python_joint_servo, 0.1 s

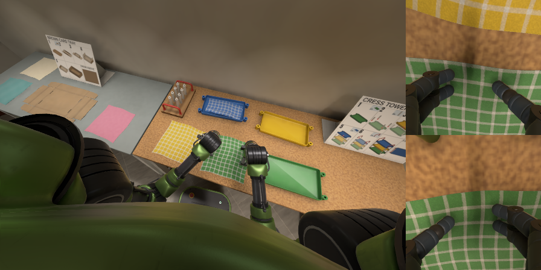R joints -15 -19 129 -13 -73 -160, 387 -162 22, -1 0 -100, -100 8 1, 49, tips 0 -33 145, 12 32 147, -12 32 146. L joints -36 -8 120 -20 -77 -151, 404 31 22, -1 0 -100, 100 -8 -1, 49, tips 0 33 146, 12 -32 147, -12 -33 147. Torso joints 638. Base. Camera 94 14 775, 45 10 -89, 22 -97 0
right.servo_j([-0.266, -0.334, 2.258, -0.229, -1.276, -2.801])
right.gripper.move(0.049)
right.move_thumb(0.000, -0.033, 0.145)
right.move_index(0.012, 0.032, 0.147)
right.move_middle(-0.012, 0.032, 0.146)
left.servo_j([-0.626, -0.147, 2.099, -0.342, -1.351, -2.629])
left.gripper.move(0.049)
left.move_thumb(0.000, 0.033, 0.146)
left.move_index(0.012, -0.032, 0.147)
left.move_middle(-0.012, -0.033, 0.147)
torso.move(0.638)
base.move(0.000, 0.000, 0.000)

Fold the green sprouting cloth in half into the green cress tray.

right.servo_j([-0.266, -0.337, 2.245, -0.233, -1.263, -2.793])
right.move_thumb(0.000, -0.034, 0.145)
right.move_index(0.012, 0.032, 0.146)
left.servo_j([-0.625, -0.152, 2.089, -0.343, -1.335, -2.624])
left.move_index(0.012, -0.033, 0.147)
